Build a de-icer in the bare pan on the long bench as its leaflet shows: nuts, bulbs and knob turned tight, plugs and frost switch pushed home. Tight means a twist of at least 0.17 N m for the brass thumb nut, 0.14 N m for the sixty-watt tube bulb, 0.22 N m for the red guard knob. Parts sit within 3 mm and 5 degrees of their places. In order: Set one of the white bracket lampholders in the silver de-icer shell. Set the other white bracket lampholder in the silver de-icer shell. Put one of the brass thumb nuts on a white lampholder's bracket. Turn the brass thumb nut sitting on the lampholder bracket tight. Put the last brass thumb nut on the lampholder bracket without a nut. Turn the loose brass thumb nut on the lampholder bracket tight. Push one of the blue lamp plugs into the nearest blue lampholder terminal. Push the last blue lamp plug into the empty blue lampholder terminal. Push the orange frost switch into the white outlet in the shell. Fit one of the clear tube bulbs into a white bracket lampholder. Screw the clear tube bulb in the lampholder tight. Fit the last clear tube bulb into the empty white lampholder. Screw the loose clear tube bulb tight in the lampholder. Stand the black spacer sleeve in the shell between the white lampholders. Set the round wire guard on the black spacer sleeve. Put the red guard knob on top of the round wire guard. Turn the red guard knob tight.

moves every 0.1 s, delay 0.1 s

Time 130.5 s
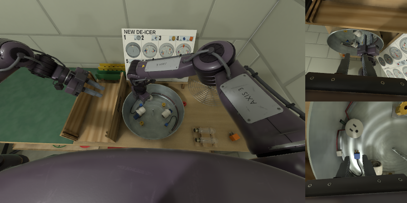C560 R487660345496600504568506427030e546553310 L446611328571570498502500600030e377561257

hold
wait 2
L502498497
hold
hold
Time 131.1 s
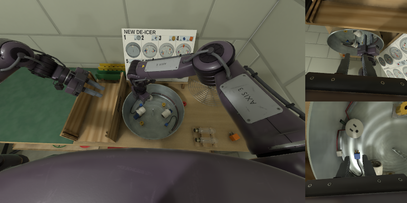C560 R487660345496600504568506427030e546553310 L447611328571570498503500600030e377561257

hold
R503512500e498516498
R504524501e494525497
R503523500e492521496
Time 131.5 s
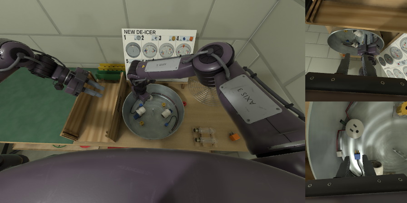C560 R487664346497600504568505427030e545558309 L446611328571570498503500600030e378561257

R501515499 L502499498
R501507498500500500500
hold
R502499499
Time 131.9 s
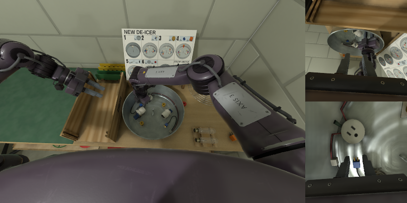C560 R487670346496600504568505427030e544562308 L447611328571570498503500600030e377561256

hold
hold
hold
R501499498500500500470
hold
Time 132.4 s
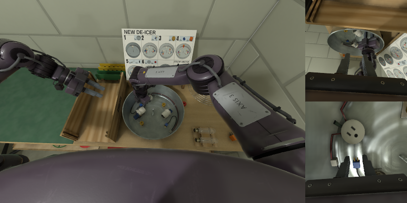C560 R487670346497600504568505427030e544562308 L447611328571570498503500600030e377561257

hold
hold
hold
hold
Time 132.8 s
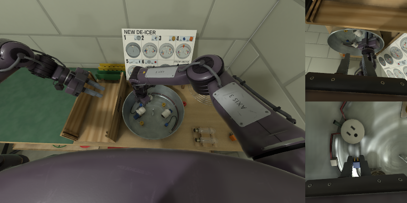C560 R487670346497600504568505427016e544562308 L447611328571570498503500600030e377561257

R501499499
hold
hold
R501478498500503504500
R501458497499508508500 L504501499
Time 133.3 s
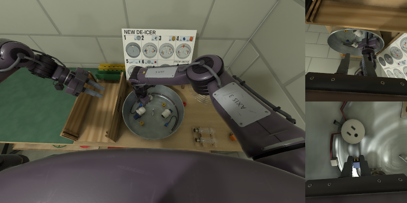C560 R487667346494600504567507426016e548560309 L447611328571570498503500600030e378561256

R503457494498513513500 L521507501
R504466489497517518500 L538514503499499501500
R505473486494520522500 L545517505498498501500
R506477484492522524500e563512490 L545518506
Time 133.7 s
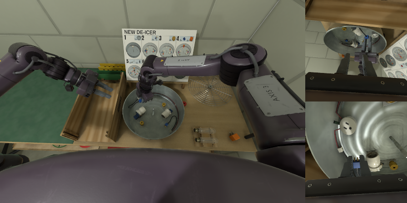C560 R488651342470595503543516411016e572556311 L460617330571571498501502600030e381568263

R506480482489523525500e562518482 L543519505499499500500e516522523
R506481482487522526500e558523476 L540518504e516519521
R506483484488518523500 L533518502500498500500
R505486487490513518500 L527518500
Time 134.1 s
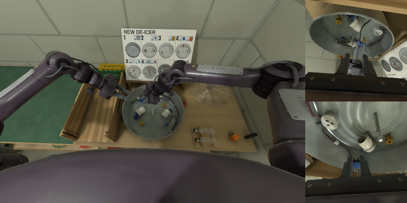C560 R490642335439579503506509401016e597564301 L477625332571571498500503600030e386576271

R503490490492509513500 L520516499
R502495494495505508500 L515513499500500500500
R501497497 L510509499
R500498498499500501500 L505504499
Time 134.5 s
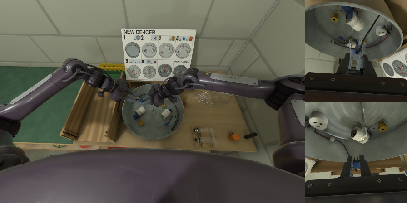C560 R491640333429571503497501400016e604568296 L484631333571571498499503600030e390581274

L502501498
hold
hold
L501499499
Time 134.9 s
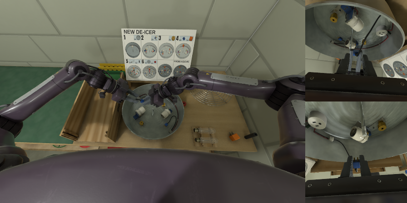C560 R491640332429571502497500400016e604568296 L484632332571571498499503600030e390581274

L502500499
L507506499
R501499499 L513511499
L513511498
L511508498
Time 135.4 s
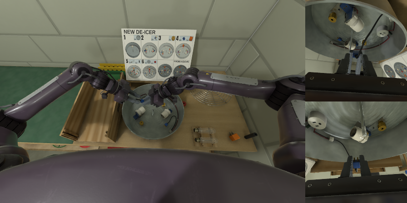C560 R491640332429571502497500400016e604568296 L488635333571571498499503600030e393584276

L506504499
hold
hold
L500500498500500500470
hold
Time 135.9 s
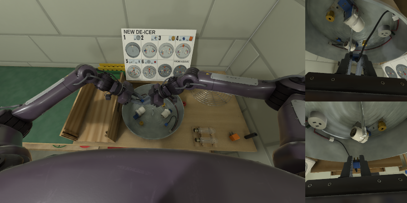C560 R491640332429571502497500400016e604568296 L490637333571571498499503600030e394585276

hold
hold
hold
hold
